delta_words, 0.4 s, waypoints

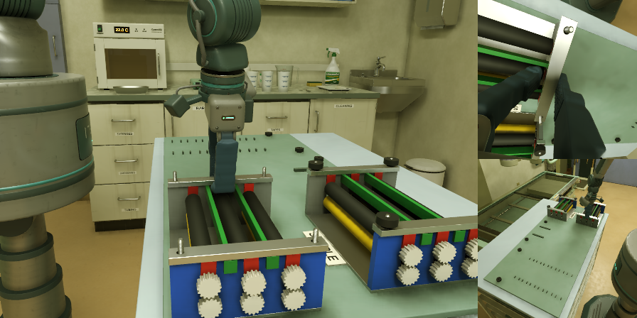R -28 200 577, -3 98 18, -19 -18 97, 26. Base. Camera 296, 0 28 96, 100 -1 0

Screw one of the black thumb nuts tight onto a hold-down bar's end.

R left 1 up 3 away 1 close 1 B500500500
